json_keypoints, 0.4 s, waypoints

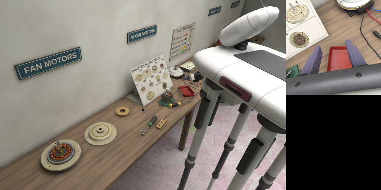R 705 -214 141, 80 6 -60, 7 -100 -1, 50. Base. Camera -371 747 919, 73 -38 -57, -43 -90 5
{"arm": {"points": [609.3, -221.8, 213.3, 702.2, -179.2, 141.5, 707.4, -249.1, 140.8]}, "base": [0.0, 0.0, 0.000]}

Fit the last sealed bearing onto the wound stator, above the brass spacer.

{"arm": {"points": [625.2, -347.5, 166.9, 728.1, -331.8, 97.8, 714.3, -400.5, 97.1]}, "base": [-0.2, 0.1, 0.000]}
